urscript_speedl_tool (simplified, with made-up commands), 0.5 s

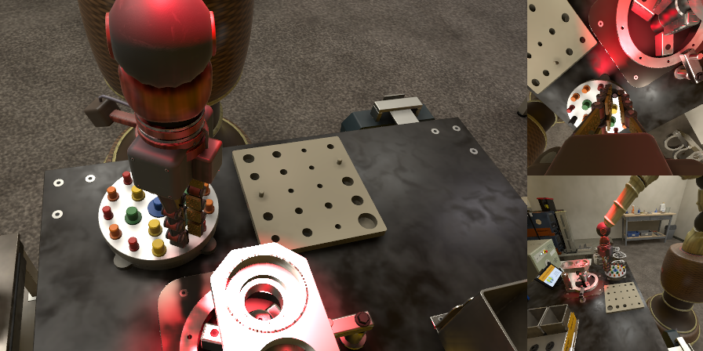R -64 477 309, 0 100 0, -32 0 -95, 11. Base. Camera 547, 6 76 65, 100 -8 0

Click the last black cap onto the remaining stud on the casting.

speedl(in_tool([-0.001, 0.000, 0.017, 0.00, 0.00, 0.00]), a=5)
rq_move(255)
set_base([0.000, 0.000, 0.000])
